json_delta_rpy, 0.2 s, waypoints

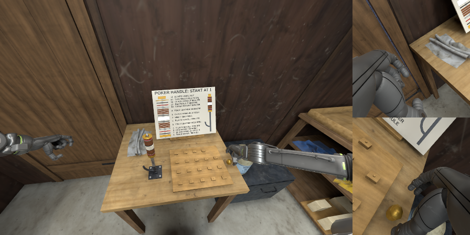R 433 -386 51, 1 0 -100, 99 -15 1, 64, tips 13 1 105, 20 77 105, 5 78 105, -8 34 55, -18 33 50. L 523 369 201, -9 -33 -94, -97 26 0, 26, tips 13 -13 91, 13 -66 91, 6 -37 63, -8 -33 55, -18 -33 50. Base. Camera 137 -18 621, 77 -16 -62, -21 -98 0

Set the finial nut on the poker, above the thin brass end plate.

{"right": {"position": {"x": -1.0, "y": 1.4, "z": -6.6}, "rotation": {"roll": -0.4, "pitch": 0.7, "yaw": 0.0}, "grip": 0.53, "thumb": {"thumb_x": 0.0, "thumb_y": 12.0, "thumb_z": 0.0}, "index": {"index_x": 0.0, "index_y": -11.0, "index_z": 0.0}, "middle": {"middle_x": 0.0, "middle_y": -12.0, "middle_z": 0.0}, "ring": {"ring_x": -0.1, "ring_y": 0.4, "ring_z": -0.4}, "little": {"little_x": 0.5, "little_y": 0.0, "little_z": -0.6}}, "left": {"position": {"x": -0.1, "y": 0.1, "z": 0.0}, "thumb": {"thumb_x": -0.1, "thumb_y": -0.7, "thumb_z": -0.1}, "index": {"index_x": -0.1, "index_y": 0.2, "index_z": 0.1}, "middle": {"middle_x": 0.0, "middle_y": 0.0, "middle_z": 0.1}, "ring": {"ring_x": -0.4, "ring_y": -0.3, "ring_z": 0.2}, "little": {"little_x": 0.2, "little_y": 0.0, "little_z": 0.0}}, "base": {"forward": 0.0, "left": 0.2, "turn_left": 0.0}}
